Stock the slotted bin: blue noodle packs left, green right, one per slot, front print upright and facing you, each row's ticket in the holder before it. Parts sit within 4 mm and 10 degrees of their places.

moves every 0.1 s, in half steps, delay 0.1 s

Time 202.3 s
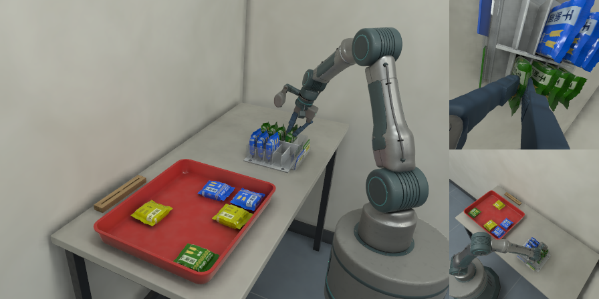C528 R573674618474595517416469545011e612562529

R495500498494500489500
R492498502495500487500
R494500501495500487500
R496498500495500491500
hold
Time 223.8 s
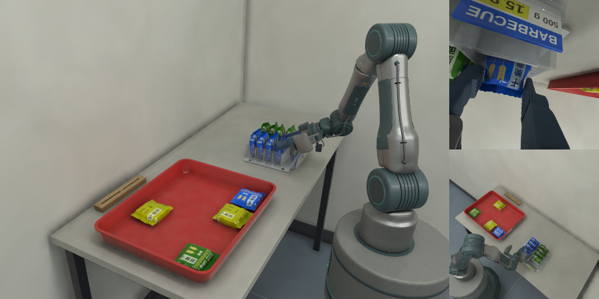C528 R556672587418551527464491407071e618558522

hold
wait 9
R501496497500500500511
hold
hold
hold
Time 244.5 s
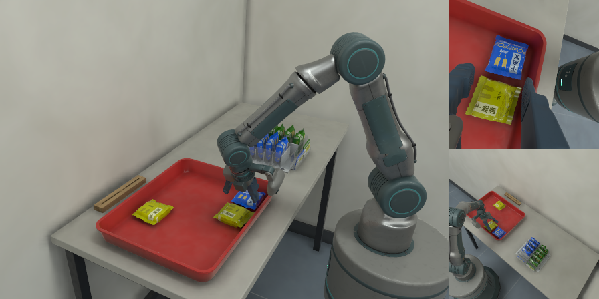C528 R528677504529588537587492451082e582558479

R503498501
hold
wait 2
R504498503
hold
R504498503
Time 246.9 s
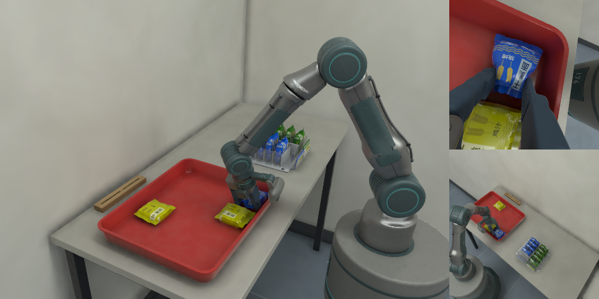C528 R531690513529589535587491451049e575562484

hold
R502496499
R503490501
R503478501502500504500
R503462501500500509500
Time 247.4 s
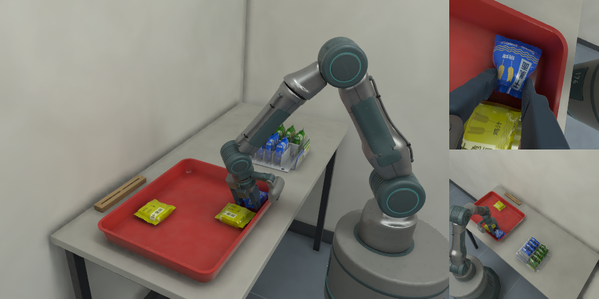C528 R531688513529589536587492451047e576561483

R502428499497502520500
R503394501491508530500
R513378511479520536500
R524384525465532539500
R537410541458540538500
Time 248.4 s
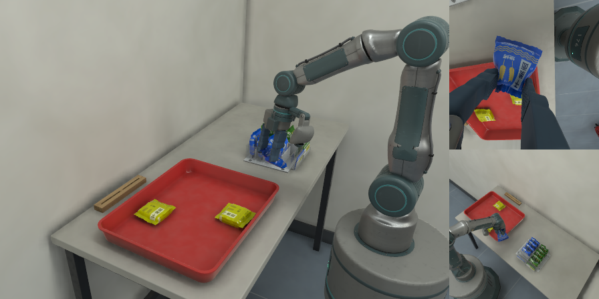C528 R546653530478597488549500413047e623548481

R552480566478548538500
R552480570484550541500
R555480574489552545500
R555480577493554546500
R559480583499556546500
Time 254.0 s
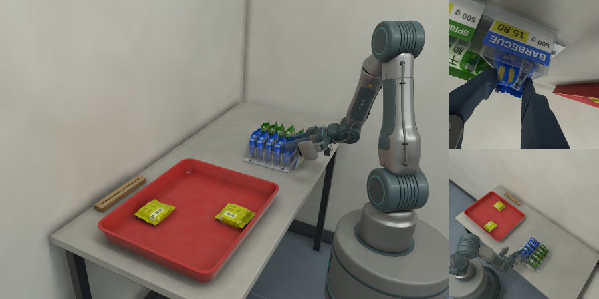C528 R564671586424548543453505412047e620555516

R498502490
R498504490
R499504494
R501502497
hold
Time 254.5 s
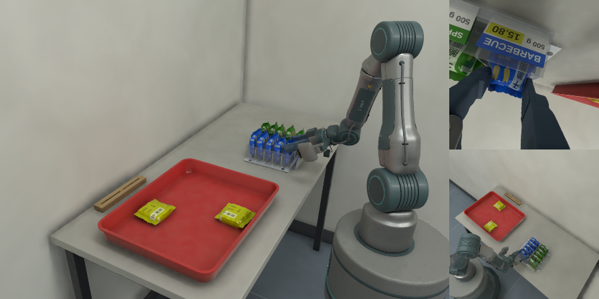C528 R564673585424548543453504412059e620556517

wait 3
R499502494502498499512
R500504489
hold
R500498494
hold
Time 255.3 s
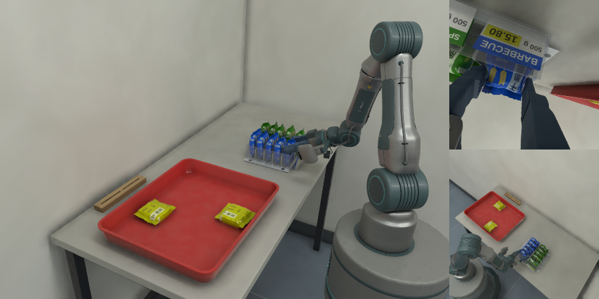C528 R564673583423548543454505411071e619556518

hold
hold
hold
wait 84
R501498497500500500511
hold
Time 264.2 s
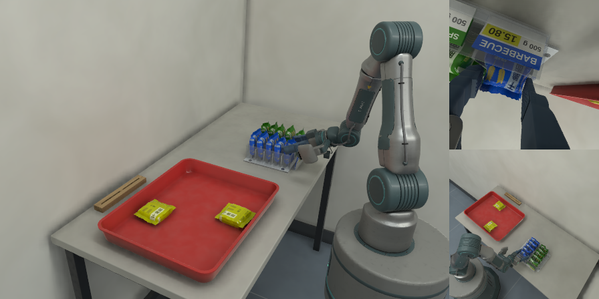C528 R564673583423548542454505411071e619556518

hold
hold
R502494495499500498500
R510490487497500493500
R521482478494500485500
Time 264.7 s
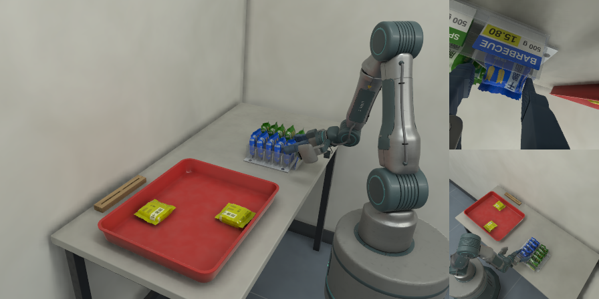C528 R564673582424550542454505411082e620555515

R536472472488500477500
R543462473483500470500
R537446479484500468500
R527434488486500469500
R518428492487500471500
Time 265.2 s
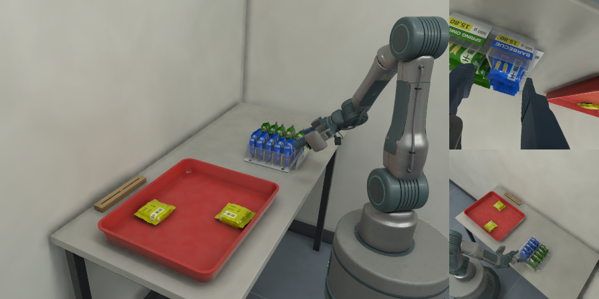C528 R573662577439572534455504411082e624548489

R513434494487500475500
R507446497489500481500
R505464497493500485500
R504480498
hold
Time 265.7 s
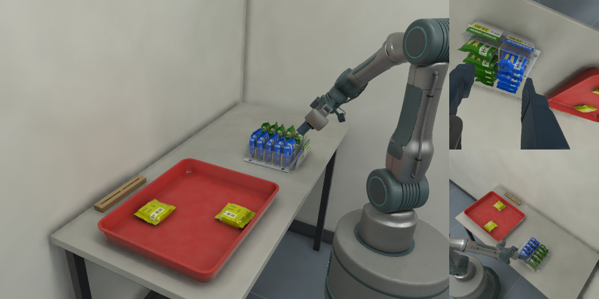C528 R575650576451583528456504410082e626548480

hold
hold
hold
hold
hold
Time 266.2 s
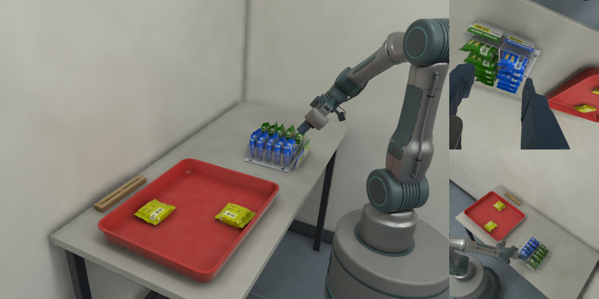C528 R575650576451583528456504410082e626548480

hold
hold
hold
hold
hold
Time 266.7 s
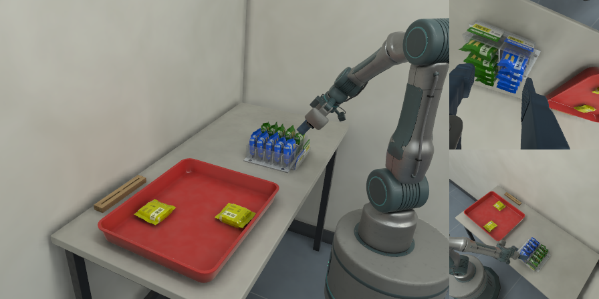C528 R575650576451583528456504410082e626548480

done
